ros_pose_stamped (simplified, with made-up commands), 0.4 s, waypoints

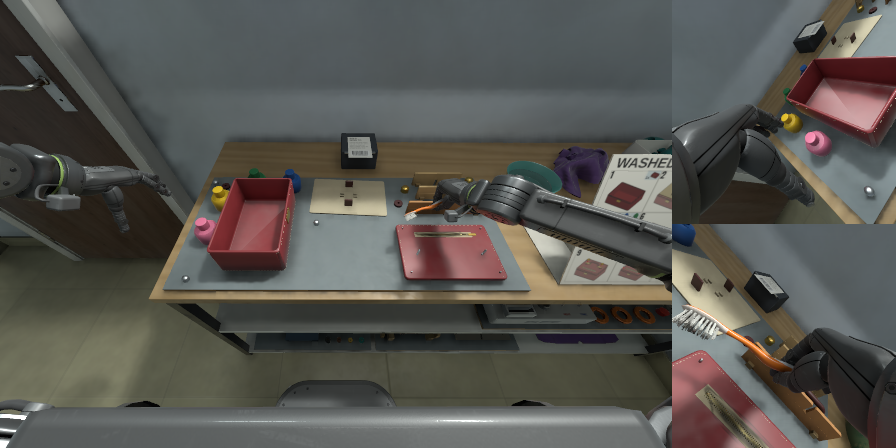R 540 -259 854, 19 2 -98, 96 18 19, 0, tips 13 38 104, 21 41 105, 5 39 104, -8 37 47, -18 35 43. L 441 370 958, 0 0 -100, -94 34 0, 81, tips 13 10 103, 18 -89 104, 3 -90 105, -11 -90 102, -24 -88 86. Base. Head 0 52. Camera 128 1 1310, 61 0 -79, 0 -100 0
right_pose: {position: {x: 0.5401, y: -0.2587, z: 0.8535}, orientation: {x: 0.635, y: 0.766, z: 0.070, w: 0.068}}
right_gripper: {position: 0.0000}
right_thumb: {thumb_x: 0.0133, thumb_y: 0.0379, thumb_z: 0.1038}
right_index: {index_x: 0.0206, index_y: 0.0407, index_z: 0.1051}
right_middle: {middle_x: 0.0054, middle_y: 0.0388, middle_z: 0.1039}
right_ring: {ring_x: -0.0081, ring_y: 0.0367, ring_z: 0.0469}
right_little: {little_x: -0.0182, little_y: 0.0349, little_z: 0.0426}
left_pose: {position: {x: 0.4410, y: 0.3700, z: 0.9583}, orientation: {x: -0.573, y: 0.820, z: 0.002, w: 0.001}}
left_gripper: {position: 0.0806}
left_thumb: {thumb_x: 0.0127, thumb_y: 0.0104, thumb_z: 0.1033}
left_index: {index_x: 0.0177, index_y: -0.0891, index_z: 0.1042}
left_middle: {middle_x: 0.0034, middle_y: -0.0895, middle_z: 0.1052}
left_ring: {ring_x: -0.0105, ring_y: -0.0901, ring_z: 0.1021}
left_little: {little_x: -0.0236, little_y: -0.0879, little_z: 0.0857}
base: {forward: 0.0000, left: 0.0000, turn_left: 0.000}
head: {pan: -0.002, tilt: 0.907}

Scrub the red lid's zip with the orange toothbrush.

right_pose: {position: {x: 0.5380, y: -0.2598, z: 0.8539}, orientation: {x: 0.639, y: 0.763, z: 0.069, w: 0.068}}
right_thumb: {thumb_x: 0.0162, thumb_y: 0.0569, thumb_z: 0.0948}
right_index: {index_x: 0.0168, index_y: 0.0311, index_z: 0.1003}
right_middle: {middle_x: 0.0041, middle_y: 0.0317, middle_z: 0.0999}
right_ring: {ring_x: -0.0091, ring_y: 0.0366, ring_z: 0.0459}
right_little: {little_x: -0.0179, little_y: 0.0349, little_z: 0.0426}
left_pose: {position: {x: 0.4411, y: 0.3702, z: 0.9582}, orientation: {x: -0.573, y: 0.820, z: 0.001, w: 0.001}}
base: {forward: -0.0001, left: -0.0006, turn_left: -0.006}
